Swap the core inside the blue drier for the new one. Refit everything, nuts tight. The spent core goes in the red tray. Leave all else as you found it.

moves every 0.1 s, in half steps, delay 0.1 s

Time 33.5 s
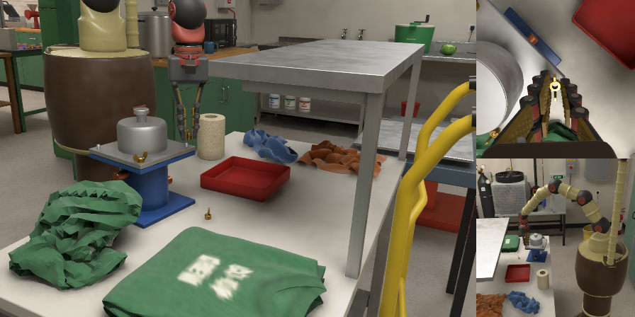C520 R473572506500600500599500516014e429433573

R578516519500606500500
R569542515500608500500
R548568511499610498500
R530580508497610499500
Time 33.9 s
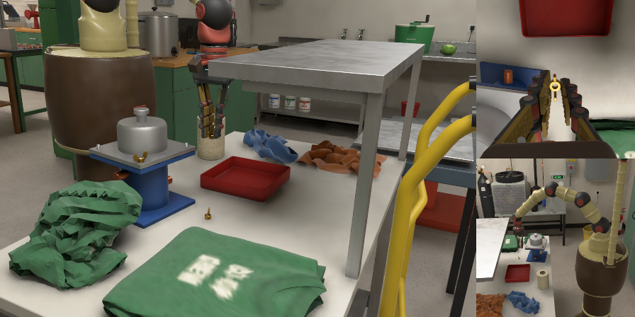C520 R488575509499600501585501448014e438439573

R513586506497612499500
R505590504497612499500
R501592502497612499500
R499590503497608499500
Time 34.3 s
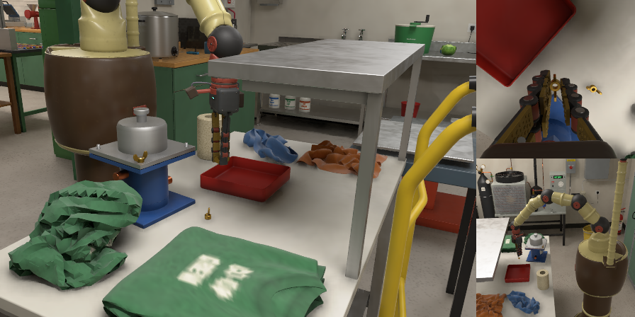C520 R493593510499600501521501402014e444452570

R498580501497598499500
R497568502499580498500
R497552502499552498500
R497540502499526498515
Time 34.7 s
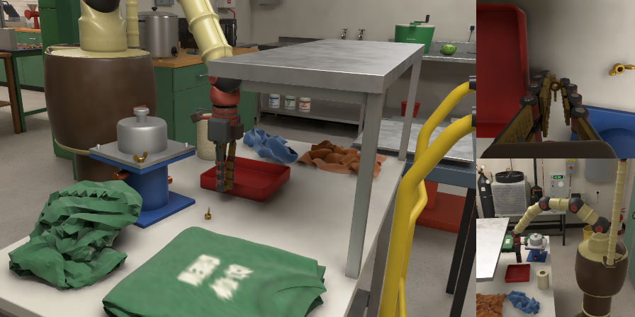C520 R493611510499600501454500411014e447465566

R498522501
hold
hold
hold
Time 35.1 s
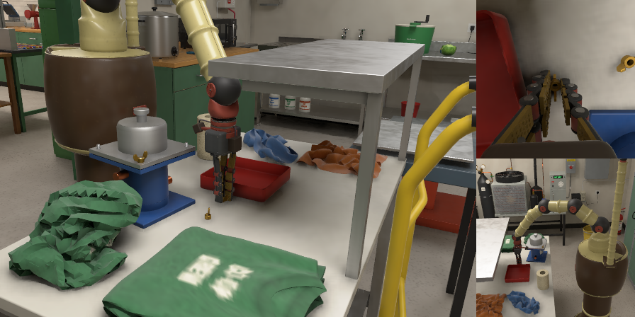C520 R493617510500600501444500417014e447470565

hold
hold
hold
hold
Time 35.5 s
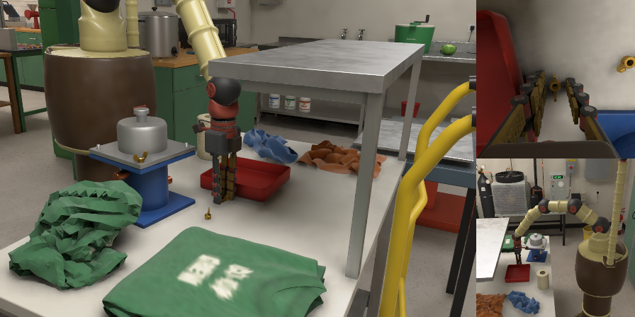C520 R493617510500600500444500417029e447470565

R499466503498506501500
R498432501498518501510
R496396498499550498500
R489380497500584500500
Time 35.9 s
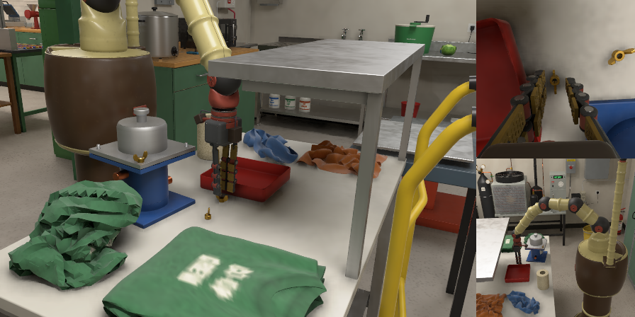C520 R493611510500600500440500420029e447465567

R482368490500604500500
R476368484501610502500
R464374475503612501500
R455378466503614501500
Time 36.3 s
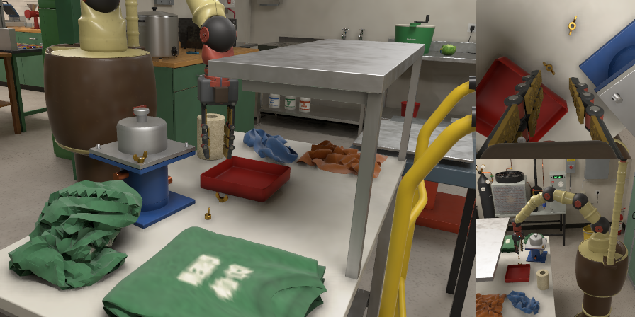C520 R490586507501600499403500476039e440446570

R440388457501614502500
R430396448501614502500
R419414441501612502500
R409430433501612502500
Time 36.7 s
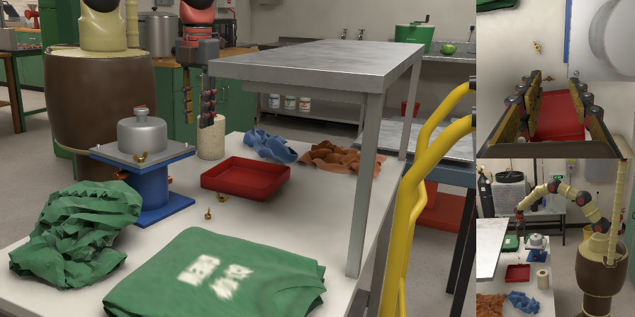C520 R476561497501600500422501563039e430433571

R402454428501612502500
R402476428500610500500
R414504437498598501500
R431524450499584503500
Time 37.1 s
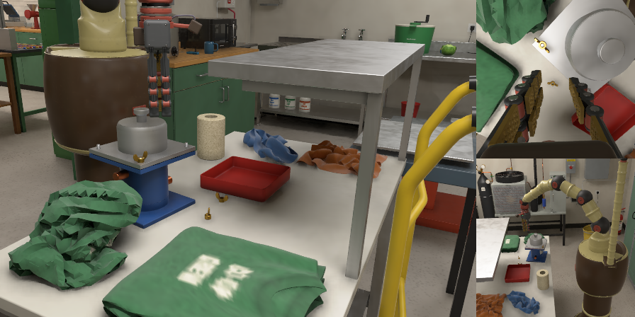C520 R457553481501600501490500600039e419431566

R456538473499562503500
R480536489498542501500
R496520500498522501500
hold
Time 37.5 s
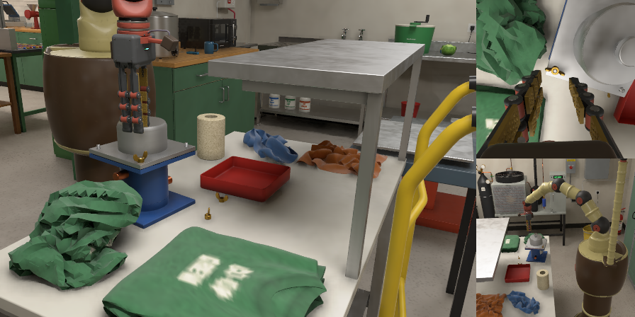C520 R449561475500600501531499595039e415437560

hold
hold
R484514496498502501500
R470532488498504501500
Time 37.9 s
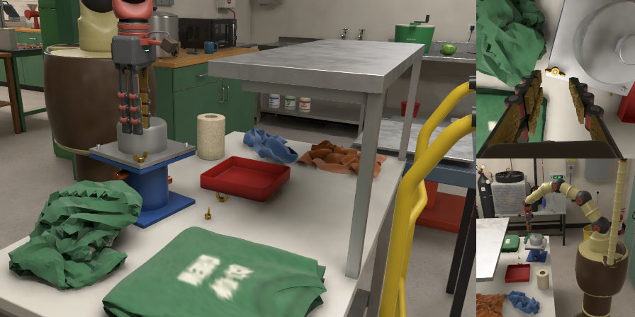C520 R449561475500600500532500595039e415437560

R459548485500506500500
R462550483499506498500
R473546490
R490534494500502500500
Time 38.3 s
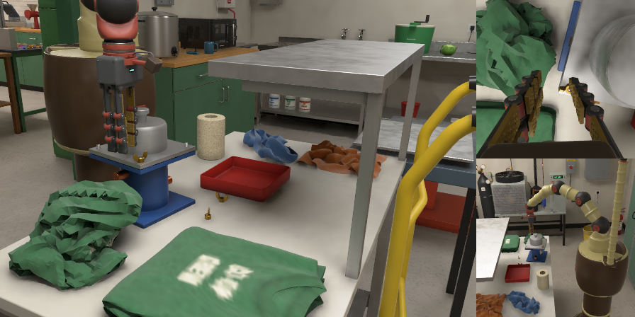C520 R442570471500600500536500593039e413443555

R509516476498502501500
R522502459
R530492473
R537486499
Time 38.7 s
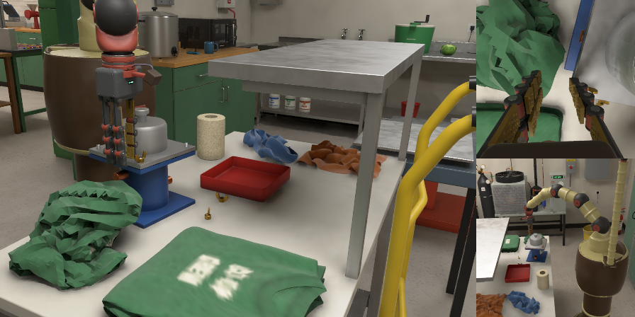C520 R443575466499600501537499593040e413450551

R543470521
R542458536
R524484541
R498522536
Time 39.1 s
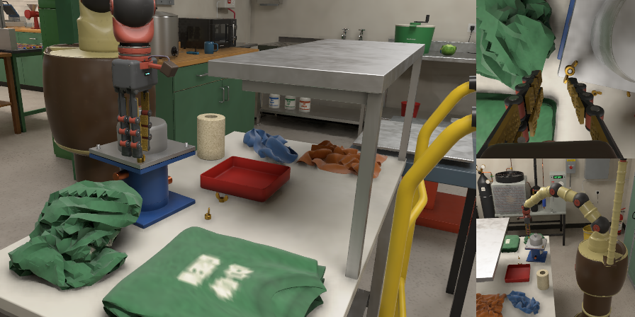C520 R450571469500600500537500593038e417447554

R464528526
R444510515
R447494496
R466494481
